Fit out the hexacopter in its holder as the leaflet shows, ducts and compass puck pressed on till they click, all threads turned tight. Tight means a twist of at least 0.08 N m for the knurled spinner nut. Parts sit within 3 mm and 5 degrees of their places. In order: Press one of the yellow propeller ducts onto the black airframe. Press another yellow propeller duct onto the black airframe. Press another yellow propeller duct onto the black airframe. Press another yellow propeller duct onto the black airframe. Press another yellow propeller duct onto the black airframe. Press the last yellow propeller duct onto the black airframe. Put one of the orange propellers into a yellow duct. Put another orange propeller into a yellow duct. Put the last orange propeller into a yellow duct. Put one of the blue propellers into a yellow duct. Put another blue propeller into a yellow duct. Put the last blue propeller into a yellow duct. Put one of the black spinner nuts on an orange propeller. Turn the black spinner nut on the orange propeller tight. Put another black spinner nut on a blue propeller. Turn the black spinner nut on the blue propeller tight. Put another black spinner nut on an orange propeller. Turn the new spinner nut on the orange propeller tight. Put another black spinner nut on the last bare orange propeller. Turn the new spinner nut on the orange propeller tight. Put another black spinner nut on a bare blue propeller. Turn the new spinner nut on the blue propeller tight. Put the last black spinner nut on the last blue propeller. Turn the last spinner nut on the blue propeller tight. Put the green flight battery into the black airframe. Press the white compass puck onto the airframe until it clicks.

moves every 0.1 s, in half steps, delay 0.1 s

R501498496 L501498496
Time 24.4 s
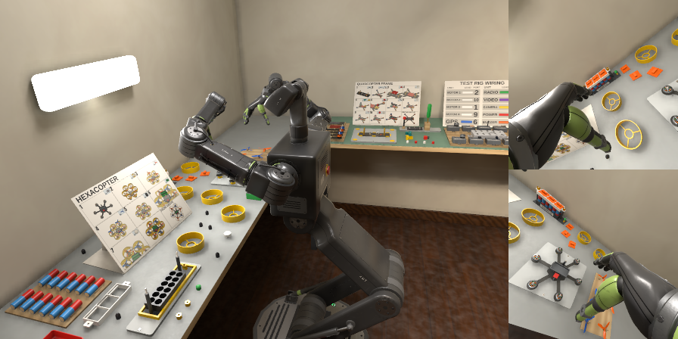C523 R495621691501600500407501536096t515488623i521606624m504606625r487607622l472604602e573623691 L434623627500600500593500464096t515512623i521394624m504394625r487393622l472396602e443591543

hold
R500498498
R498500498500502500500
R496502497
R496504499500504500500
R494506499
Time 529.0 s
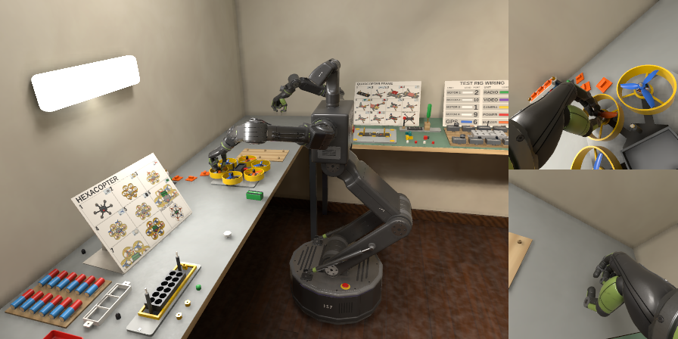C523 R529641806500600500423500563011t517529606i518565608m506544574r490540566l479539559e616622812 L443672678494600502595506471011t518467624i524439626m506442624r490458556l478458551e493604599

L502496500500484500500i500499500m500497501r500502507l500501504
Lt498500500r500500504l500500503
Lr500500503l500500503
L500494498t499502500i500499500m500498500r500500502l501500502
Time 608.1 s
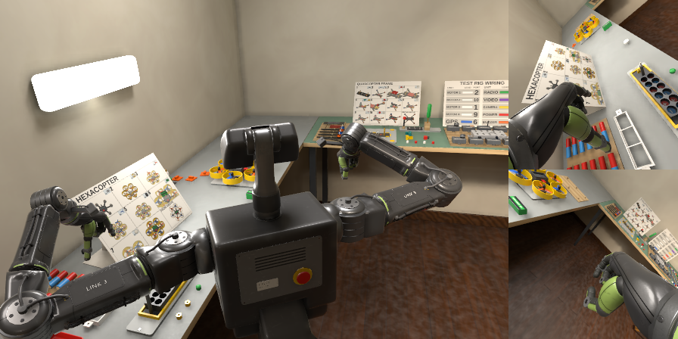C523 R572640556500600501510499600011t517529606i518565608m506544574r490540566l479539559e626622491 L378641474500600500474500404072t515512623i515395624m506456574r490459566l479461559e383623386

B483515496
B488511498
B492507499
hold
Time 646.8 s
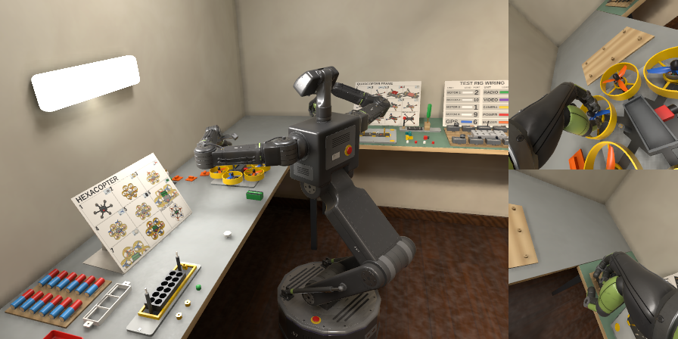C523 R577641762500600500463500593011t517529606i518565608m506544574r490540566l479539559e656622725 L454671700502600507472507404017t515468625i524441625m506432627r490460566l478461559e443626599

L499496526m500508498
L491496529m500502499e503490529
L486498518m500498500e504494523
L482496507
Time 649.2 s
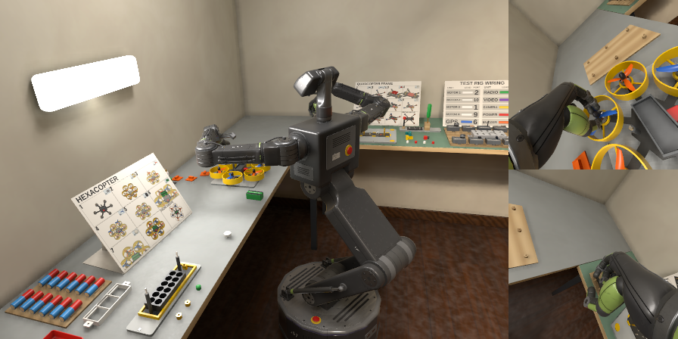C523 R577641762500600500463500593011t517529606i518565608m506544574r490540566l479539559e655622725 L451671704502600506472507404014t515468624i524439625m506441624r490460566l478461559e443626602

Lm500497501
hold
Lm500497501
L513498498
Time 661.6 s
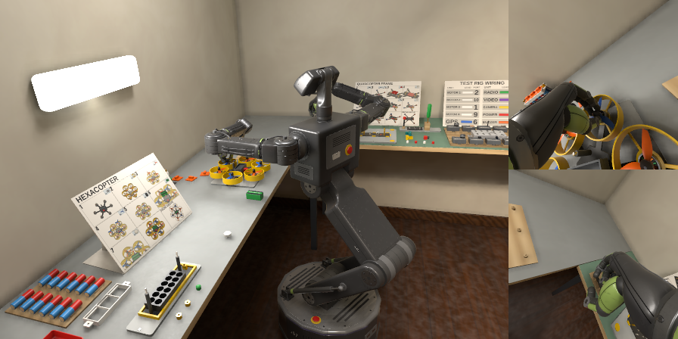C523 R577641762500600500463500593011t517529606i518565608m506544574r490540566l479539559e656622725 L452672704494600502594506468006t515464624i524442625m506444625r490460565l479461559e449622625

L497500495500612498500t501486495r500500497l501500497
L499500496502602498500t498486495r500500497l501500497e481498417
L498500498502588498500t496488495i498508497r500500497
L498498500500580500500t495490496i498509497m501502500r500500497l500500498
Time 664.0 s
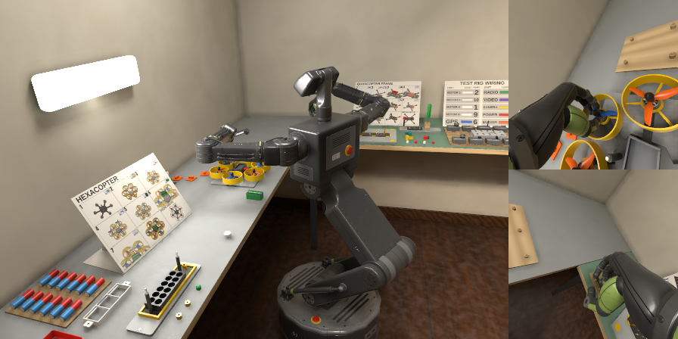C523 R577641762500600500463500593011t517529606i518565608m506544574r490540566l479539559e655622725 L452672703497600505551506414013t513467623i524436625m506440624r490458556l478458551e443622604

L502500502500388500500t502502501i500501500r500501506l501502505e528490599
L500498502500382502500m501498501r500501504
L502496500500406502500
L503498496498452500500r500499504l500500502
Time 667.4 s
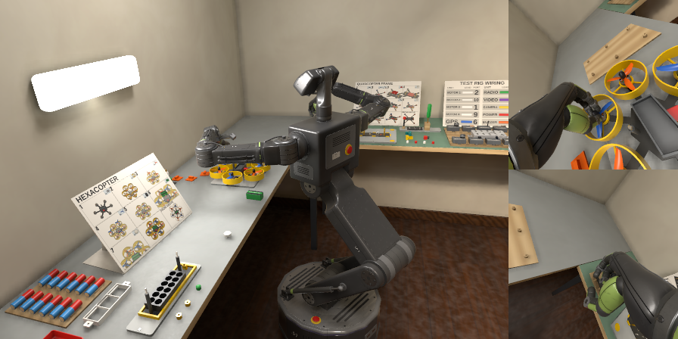C523 R577641762500600500463500593011t517529606i518565608m506544574r490540566l479539559e656622725 L451672704502600506473507404003t518462624i524442626m506445625r490457556l478458551e443626603

L500498498500492502500t500501500i500499500m500499500
L501498496500468502500t500503500i500497500m500497500
L501496496500444500500t499504500i499496500m500495500
L503496496500432500500
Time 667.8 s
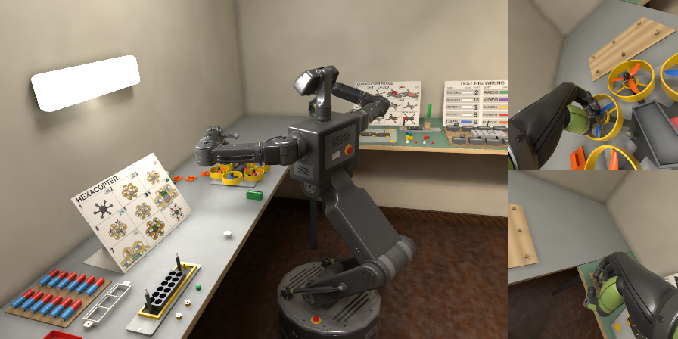C523 R577641762500600500463500593011t517529606i518565608m506544574r490540566l479539559e656622725 L451672703500600506490506401008t519464624i524439626m505443624r490457556l478458551e443625602

L504496499500428500500
L502496500500424500500t499501500m500498501r500501502l500501501
L502496500502420500500l500502504
L502498500502408500500t498501500m501498500r500503503
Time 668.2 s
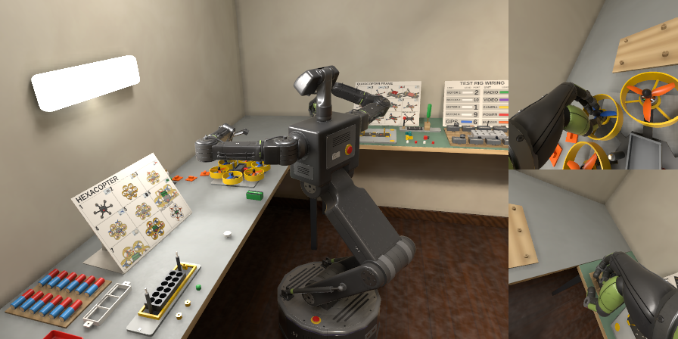C523 R577641762500600500463500593011t517529606i518565608m506544574r490540566l479539559e656622725 L452672703497600505543506410013t518467624i523438626m505440625r490458557l478459552e443621603

L502500500500392500500t498501500r500501505
L502500500500384500500t498501500l501500502
L502500500500388502500t499501500r500500504e542502603
L502498498500428502500r500501503l500500502
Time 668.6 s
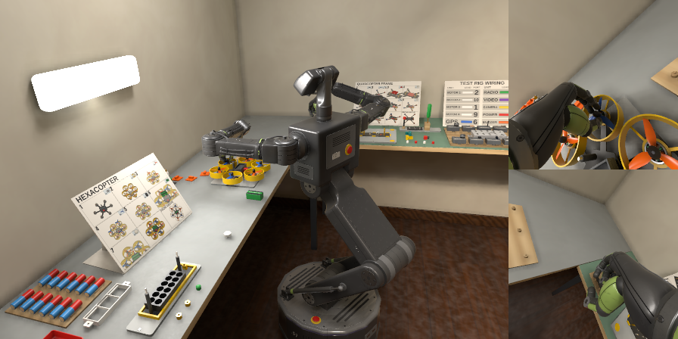C523 R577641762500600500463500593011t517529606i518565608m506544574r490540566l479539559e656622725 L452672704495600503595506469015t516468624i523438626m506438625r490459562l479460556e447622620

L503498496498472500500m500500501r500500502l500500502
L499500496r500500502
Ll500500502
Lt500496500i500505500m500505500
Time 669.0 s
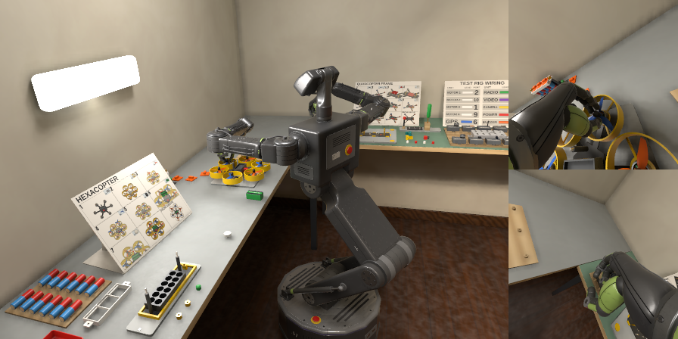C523 R577641762500600500463500593011t517529606i518565608m506544574r490540566l479539559e656622725 L452672704494600501599506491016t515468624i523438626m506438626r491460565l478460558e451622629

L500500498500502500500m500506500
L498500498i500506500m500506500
L498500498500504500500t500501500i500507499m500506499
L498500498500510500500i500507499m500501499
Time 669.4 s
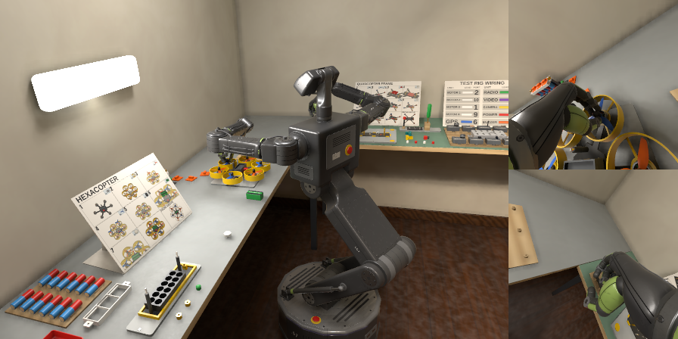C523 R577641762500600500463500593011t517529606i518565608m506544574r490540566l479539559e656622725 L452672704494600501599506489009t515466624i524442626m506444626r491460566l478460559e451622629

L500502498500544500500t500497499i500503499m500502499
L501502496498586498500t501490498i499503499m500503499r499500499l501500499
L501502494498608498500t501485496i499505498m499506498r500500497l501500497e463500402
L501502494500614498500t501485495i498507497m499507497r500500497
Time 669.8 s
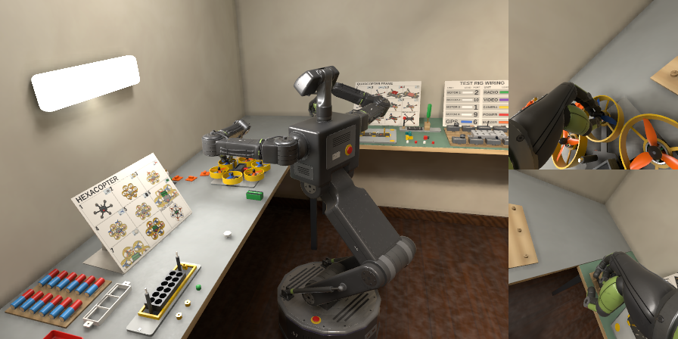C523 R577641762500600500463500593011t517529606i518565608m506544574r490540566l479539559e656622725 L452672704495600503579506439005t516465624i524444626m506446625r490460564l479460558e446621615

L501502496502602500500t500485495i498508497r500500497l501500498e482494421
L501500496502588500500t498487495i498510496r500500497l500500498
L501500496500580498500t496488496l500500498
L498500498500574498500t494491497i498510497m501503499r500500497l500500498
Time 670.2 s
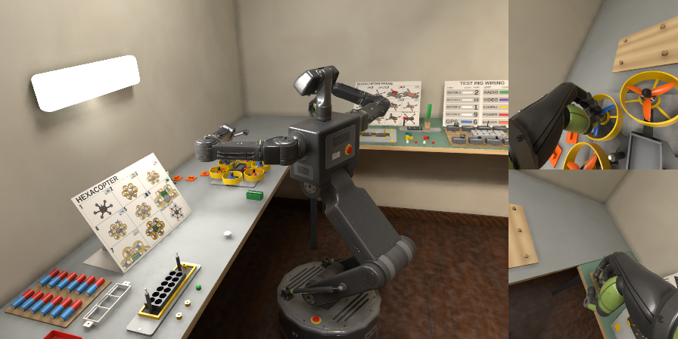C523 R577641762500600500463500593011t517529606i518565608m506544574r490540566l479539559e656622725 L452672703498600505529506404001t519462623i525443626m505449624r490460561l479460555e443621603

L498498498502572500500t494493498i497509497m501501500l500499498
L500498498502570500500t496491497i497511496m500499501r500499497l500499498
L503498496502554500500t496489496l500499498
Lt498488496i497513495l500499498
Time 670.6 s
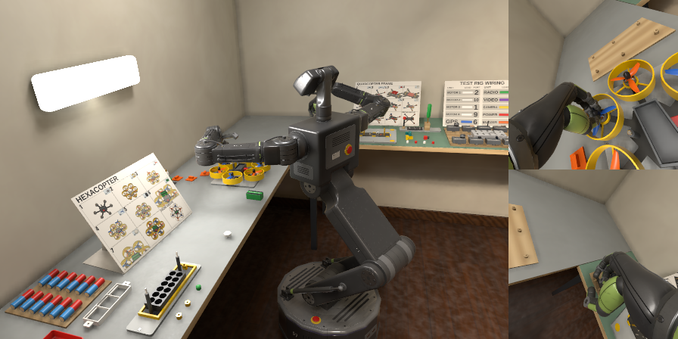C523 R577641762500600500463500593011t517529606i518565608m506544574r490540566l479539559e656622725 L451672704501600507474507404001t514462624i525442626m506451623r491459557l478459552e443625602

L505498497500506500500t501488496i497513495r499499499
hold
Lt502489496
L503498496t501495498i498506498m500499500
L503498496498496500500t500501500i500499500m500499500r501500500
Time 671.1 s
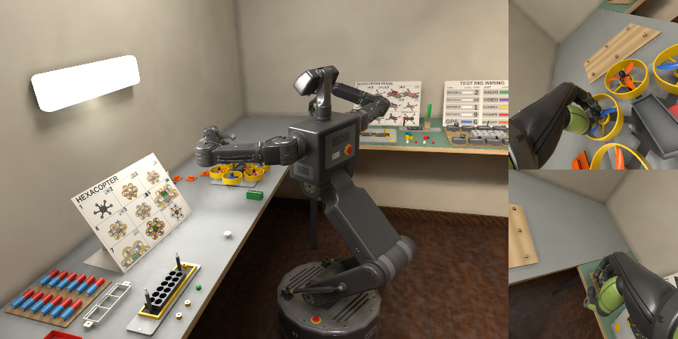C523 R577641762500600500463500593011t517529606i518565608m506544574r490540566l479539559e656622725 L451672704502600507472507404000t514462623i525442626m505451623r490458557l478458551e443626603

L501498496498476500500t500502500i500498500m500497500
L503496496498450502500t500504500i500496500m500495501
L505496497500436502500t500506500i499495499m500488501r500501502l500501502e498486489
L504496499502428500500t501504501i499497499m501486502r499501504l500501503
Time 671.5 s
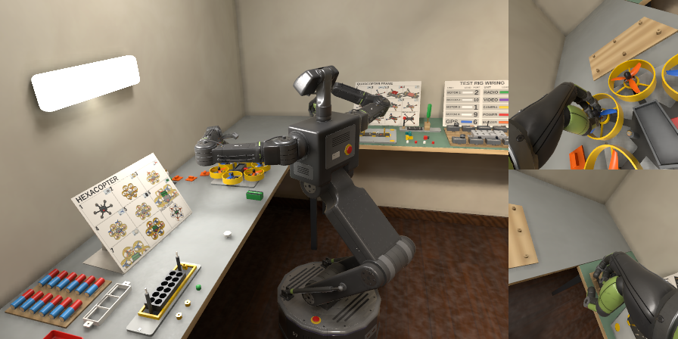C523 R577641762500600500463500593011t517529606i518565608m506544574r490540566l479539559e656622725 L451672703501600505491505401005t514464623i525439627m505449623r491459557l478458551e443623601

L504496501502424500500i499500499m501487502l501503504
L502494500502422502500m501495502r500500506l501501505
L502496500500414502500m500501501
L502498500500400502500i500501500m500503500r500500504l500500503e519488581
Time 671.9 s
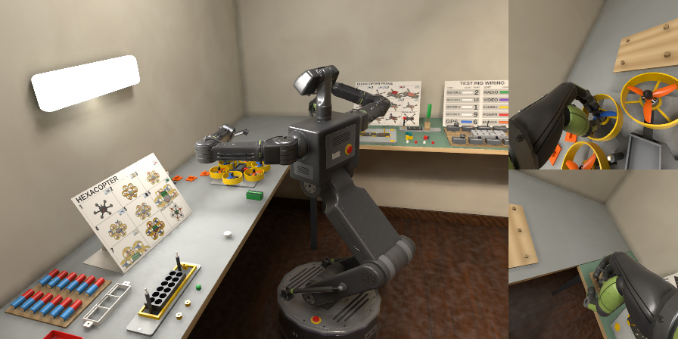C523 R577641762500600500463500593011t517529606i518565608m506544574r490540566l479539559e656621725 L452672703498600505545506411018t514468624i524437625m506435625r490460562l479461556e443622604

L502498502500388502500
L500496502500384502500l500500502
L500496500500408502500r500500501
L501498496499456504500
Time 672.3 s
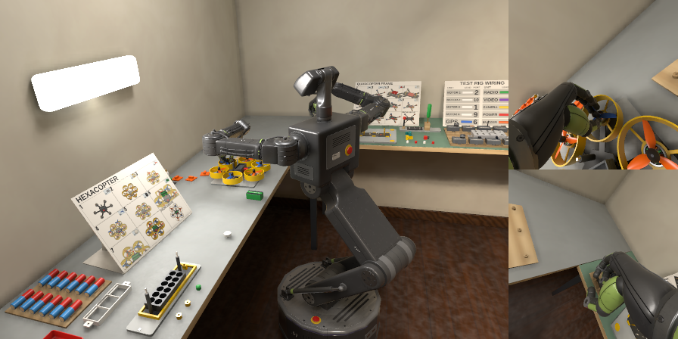C523 R577641762500600500463500593011t517529606i518565608m506544574r490540566l479539559e656622725 L452672704495600502596505471016t515468624i524438625m506438625r490460565l479461559e449622624

L499498494500490502500
L499496496
hold
hold
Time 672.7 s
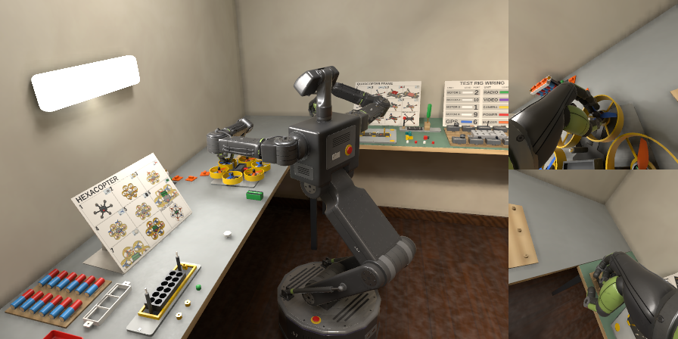C523 R577641762500600500463500593011t517529606i518565608m506544574r490540566l479539559e655622725 L452672704494600501599506490016t515469624i524438625m506438625r490460566l479461560e451622629

Lt500495500i500505500m500505500
L500496498500502500500
L500496498500504500500t500495500i500505500m500505500
L501498496500512500500t501500500i500505500m500505500
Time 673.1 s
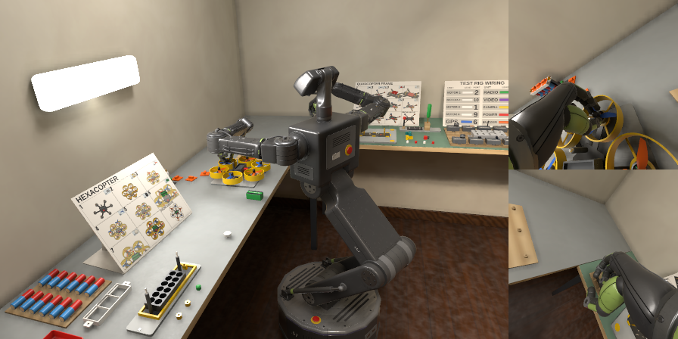C523 R577641762500600500463500593011t517529606i518565608m506544574r490540566l479539559e656622725 L452672704494600501599506489010t515466625i524441625m506441625r490460566l479461560e451622629

L499498496500548500500i500505500m500501500e479490457
L499500496500588500500t500494498i499502499m500502498
L501500494500608498500t500487496i499502498m500504497r500500498l500500498
Re500502500 L501498494500612498500t501483494i499504497m500506497r500500497l501500497e471502403
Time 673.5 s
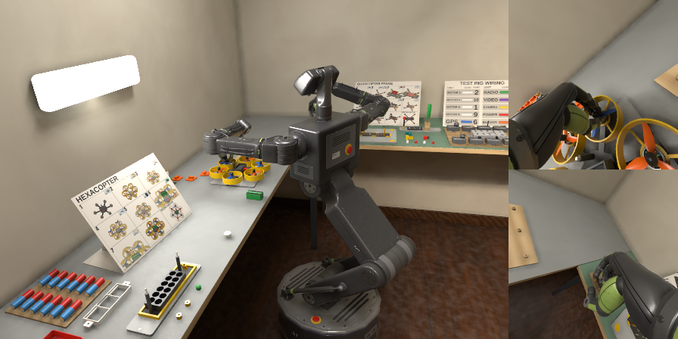C523 R577641762500600500463500593011t517529606i518565608m506544574r490540566l479539559e656621725 L452672704495600503584506446006t515465625i524444626m506443625r490460566l479461560e445622614

L499498496502598500500t500485495i499507497r500500497e483490426
L500496498502584498500t498487496i498509497r500500497l501499497
L500496498500576498500t495488496r500500497
L500496498502556500500t494488496r500500497l500500498
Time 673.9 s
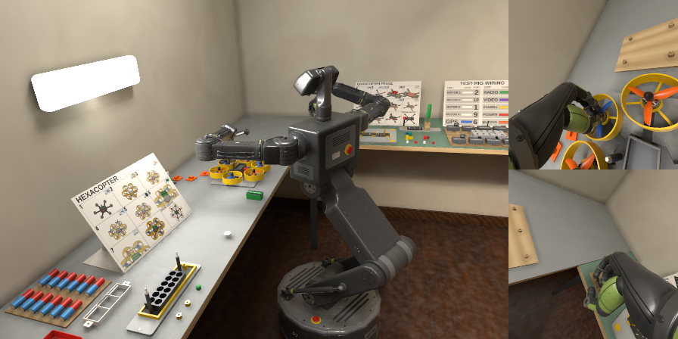C523 R577641762500600500463500593011t517529606i518565608m506544574r490540566l479539559e656622725 L452672704498600505535506406003t520462624i524443625m506444625r490460563l479460556e443620603

L501496496502534500500t493488495i499507497m500506497r500500497l500500498
L501496496502524500500t492492497i499505499m500504499l500500498
L500496498502524500500t492491497i499505498r500499497l500499498
L500496498500524500500t496489496i498507497m500504498l500499498
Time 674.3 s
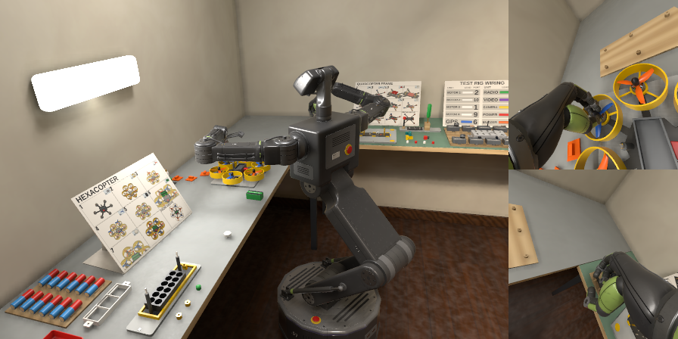C523 R577641762500600500463500593011t517529606i518565608m506544574r490540566l479539559e656622725 L452672704499600507502507400004t516463624i524443626m506444625r490460559l479460553e443622601

L502498498500524500500t497487496i498508497e501500504
L502498498500524500500t497487495m500504497r499499499l500499499
L502498498500524500500m500504498l500499499
L502498498500524500500t496487495i498509497r500499499
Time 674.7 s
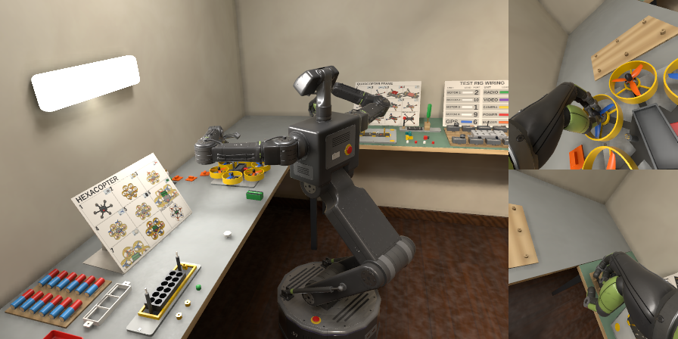C523 R577641762500600500463500593011t517529606i518565608m506544574r490540566l479539559e656622725 L451672704500600507486507401004t516463624i524442626m506445625r490459557l478459552e443623601

L502498498500522500500r500498499
L502498498500514500500
hold
Lt494488495i498510496
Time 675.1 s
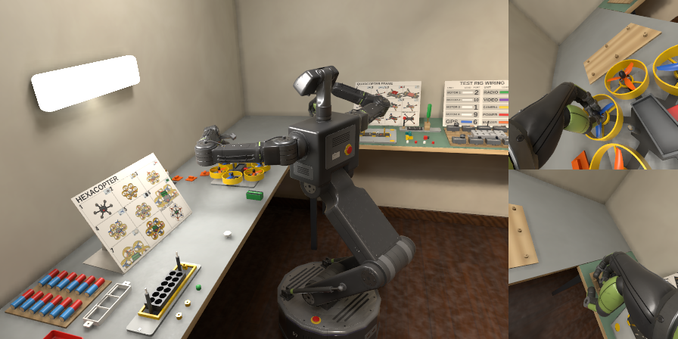C523 R577641762500600500463500593011t517529606i518565608m506544574r490540566l479539559e656622725 L451672704501600506472507404004t517462624i524442626m506445625r490457556l478458551e443625603

L500498498
hold
hold
hold
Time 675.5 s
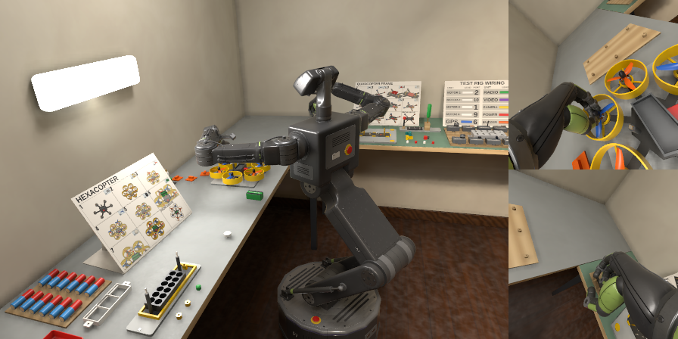C523 R577641762500600500463500593011t517529606i518565608m506544574r490540566l479539559e656622725 L451672704501600506472507404003t512462623i524442626m506446625r490457556l478458551e443625603

Lt500489497i498511496m500502499
Lt500491497i499509497
L503498496500488500500t500496499i499504499m500501500
L503500496500472500500t500501500i500499500m500499500
L503500496500454498500t500503500i499497500m500497500
L505498497500440498500t500505500i499495500m500495500
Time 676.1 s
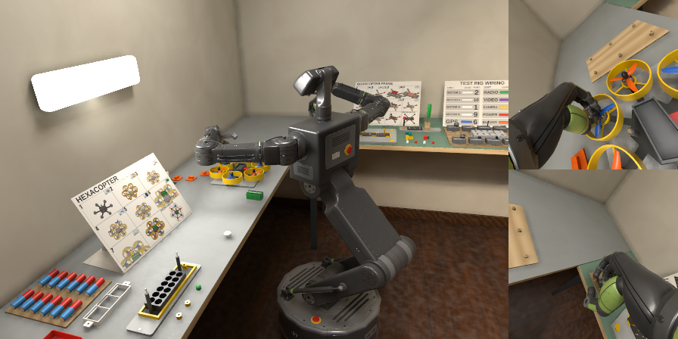C523 R577641762500600500463500593011t517529606i518565608m506544574r490540566l479539559e656622725 L451672704501600506482506402004t512462624i524441626m506445625r490457556l478458551e443624602

L505496497500434500500t502508500i499494499m500492500r500502504l501502502e501494506
L502492498500434500500t502506501i500497500m500492500r500501503l500501502
L500492500502446500500t502503501m500494500r500502507l500502505
L500492500502472502500m500499500r500500504
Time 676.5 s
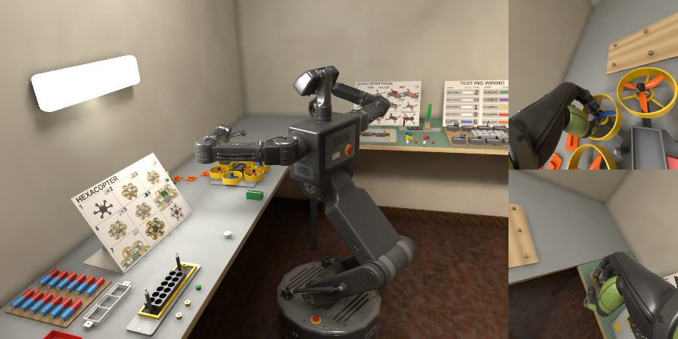C523 R577641762500600500463500593011t517529606i518565608m506544574r490540566l479539559e656622725 L452671703498600506533506406020t513470624i523435626m506436625r490458559l478459553e443621603

Lt501500500r500500504
Lt501500500r500500502l500500502
Lr500500502
Ll501500502
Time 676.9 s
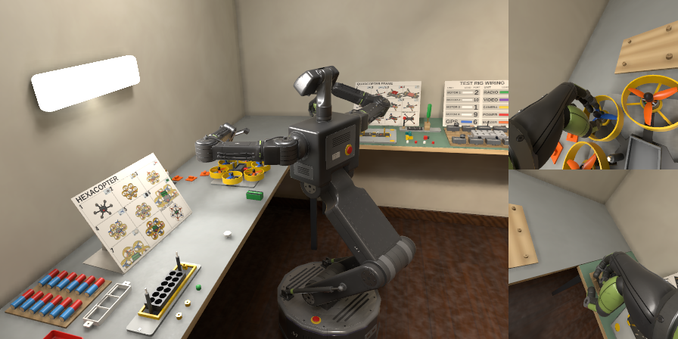C523 R577641762500600500463500593011t517529606i518565608m506544574r490540566l479539559e656622725 L452671704497600506540507409020t515470624i523435626m506436625r490459564l478460558e443621603

Lr500501501
L501500496r500501501
Lr500501501l500500501
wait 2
L498500498500480500500t501498499i500502499
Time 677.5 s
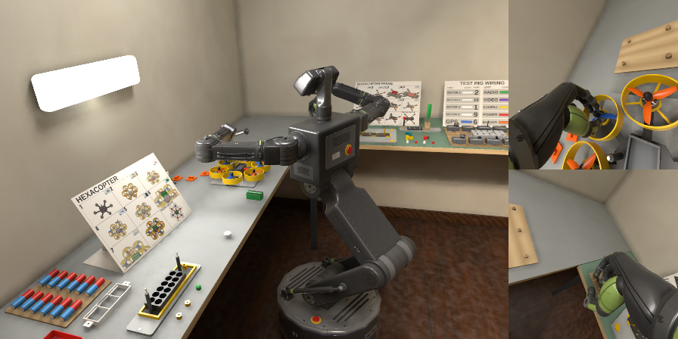C523 R577641762500600500463500593011t517529606i518565608m506544574r490540566l479539559e656622725 L452671703497600506540507408020t515470624i523435626m506436625r490460566l478461559e443621603

L498502498500454500500t501493498i500505498m500502499r500500499l500500499
L502502500500424500500t500498499i500502499m501500500r499500500l501500500
L502500502500400500500t500495499i500503500m500502500r500500499l501500499e524494590
L502498502500386500500t501491498i499504499m500504499r500500497l500500497
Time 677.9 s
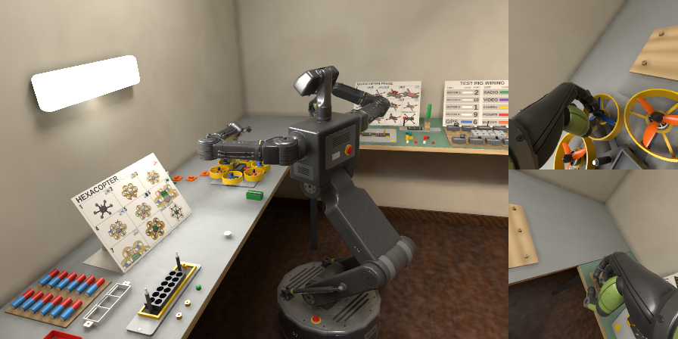C523 R577641762500600500463500593011t517529606i518565608m506544574r490540566l479539559e656622725 L452672704496600504581506442013t515466623i523439625m507436625r490460565l479461559e446621615

L502498500500392502500t501490497i499505499m499505498l500500497
L502498498500432502500t501490497i499504499m500504498r500500497
L500498498500476502500t503493498m500502500r500500497l501499498
Lt503495499m500501500l501499498
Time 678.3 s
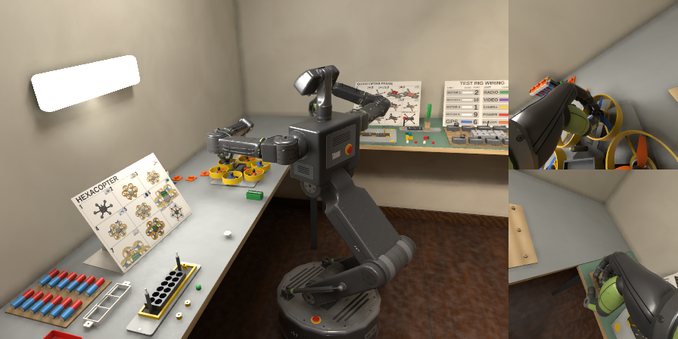C523 R577641762500600500463500593011t517529606i518565608m506544574r490540566l479539559e656621725 L452672704494600501599506490007t513462622i523440625m506441623r490460561l479460555e451622629

Lt503497499i500503499r500500497l501499498
L498498498t503499500i500501500m500499501r500499497l500500498
L498498498i500502500r500499498l500499498
L496498497500502500500t502493498i499504499m500501500r500499499
